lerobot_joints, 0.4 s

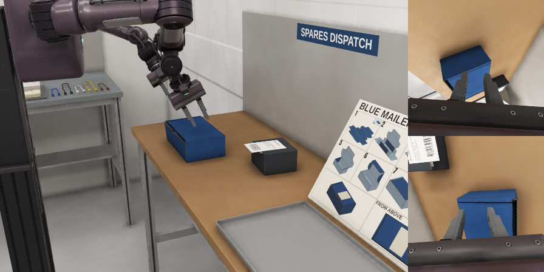R joints 95 23 -115 109 -65 -27 84, 481 -60 995, 41 0 -91, -91 0 -41, 38. L joints 33 82 -55 111 -38 9 11, 466 262 1001, 35 -55 -76, 89 -6 46, 26. Torso joints 855. Base. Camera 123 -1433 1447, 25 91 -34, 96 -27 -3
{"right_j1.pos": 95.4, "right_j2.pos": 22.5, "right_j3.pos": -114.8, "right_j4.pos": 108.5, "right_j5.pos": -64.5, "right_j6.pos": -26.6, "right_j7.pos": 84.0, "right_grip.pos": 35, "left_j1.pos": 33.3, "left_j2.pos": 81.9, "left_j3.pos": -55.3, "left_j4.pos": 110.9, "left_j5.pos": -38.1, "left_j6.pos": 9.3, "left_j7.pos": 11.1, "left_grip.pos": 24, "t1.pos": 855.1, "forward.pos": 0.0, "left.pos": 0.0, "turn_left.pos": 0.0}

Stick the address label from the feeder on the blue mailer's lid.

{"right_j1.pos": 97.9, "right_j2.pos": 42.1, "right_j3.pos": -127.5, "right_j4.pos": 117.5, "right_j5.pos": -39.2, "right_j6.pos": -49.8, "right_j7.pos": 61.8, "right_grip.pos": 29, "left_j1.pos": 56.7, "left_j2.pos": 54.6, "left_j3.pos": -59.8, "left_j4.pos": 100.7, "left_j5.pos": -77.7, "left_j6.pos": -7.3, "left_j7.pos": 38.6, "left_grip.pos": 28, "t1.pos": 854.2, "forward.pos": -0.1, "left.pos": 0.0, "turn_left.pos": 0.0}
